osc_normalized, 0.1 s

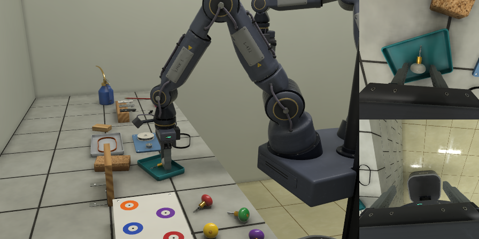R 443 41 275, 0 0 -100, 0 -100 0, 110. L 216 516 24, 0 0 -100, 99 -15 0, 50. Camera -774 847 519, 88 -34 -32, -36 -93 -1

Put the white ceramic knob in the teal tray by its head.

[0.000, 0.000, 0.000, 0.000, 0.000, 0.000, -1.00, 0.000, -0.001, 0.078, 0.000, 0.000, 0.000, 0.08]
